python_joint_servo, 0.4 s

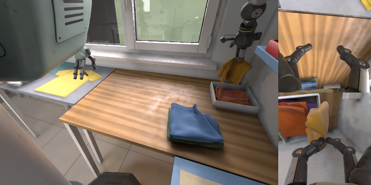R joints 90 77 -106 68 -60 -7 99, 517 -714 217, 23 -25 -94, 92 -25 29, 0, tips 0 -8 143, 23 104 128, 0 10 145, -23 103 129. L joints 93 28 -117 97 -57 0 -39, 531 111 159, 4 -12 -99, 96 -28 8, 58, tips 0 39 145, 23 -103 129, 0 -37 147, -23 -103 129. Torso joints 836. Base. Camera -160 -244 482, 81 8 -58, 6 -100 -5
right.servo_j([1.568, 1.340, -1.848, 1.183, -1.043, -0.114, 1.722])
right.gripper.move(0.000)
right.move_thumb(0.000, -0.008, 0.143)
right.move_index(0.023, 0.104, 0.128)
right.move_middle(0.000, 0.010, 0.145)
right.move_ring(-0.023, 0.103, 0.129)
left.servo_j([1.619, 0.485, -2.045, 1.685, -0.987, -0.007, -0.678])
left.gripper.move(0.058)
left.move_thumb(0.000, 0.039, 0.145)
left.move_index(0.023, -0.103, 0.129)
left.move_middle(0.000, -0.037, 0.147)
left.move_ring(-0.023, -0.103, 0.129)
torso.move(0.836)
base.move(0.000, 0.000, 0.000)

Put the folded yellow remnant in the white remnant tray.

right.servo_j([1.549, 1.340, -1.847, 1.156, -1.014, -0.100, 1.723])
right.move_thumb(0.000, -0.003, 0.141)
right.move_middle(0.000, 0.001, 0.142)
right.move_ring(-0.023, 0.105, 0.127)
left.move_index(0.023, -0.102, 0.129)
left.move_middle(0.000, -0.037, 0.146)
left.move_ring(-0.023, -0.102, 0.129)
